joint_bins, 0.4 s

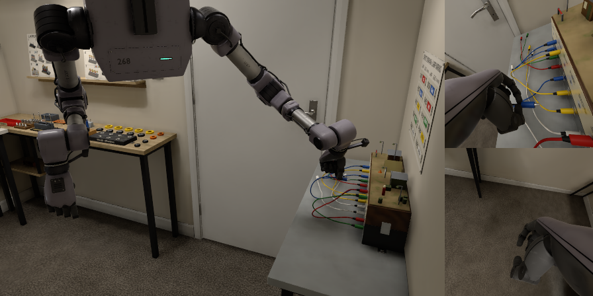R joints -52 1 136 -1 -76 -1, 89 -279 137, -48 -4 -87, 87 1 -48, 10, tips 15 29 108, 22 64 110, 5 43 74, -11 40 66, -27 38 59. L joints -15 46 86 31 -95 160, 245 623 109, 20 3 -98, 92 -35 18, 0, tips 15 -37 108, 21 -52 110, 5 -45 64, -12 -42 57, -28 -40 52. Torso joints 792. Base. Camera 1051 -176 646, -86 36 -35, 40 92 -3

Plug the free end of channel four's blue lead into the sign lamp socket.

128 128 128 128 128 128 28 128 128 128 128 128 128 128 128 128 128 128 128 128 128 128 154 118 97 113 135 109 0 128 128 128 128 128 128 128 128 128 128 128 128 128 128 128 128 128 128 128
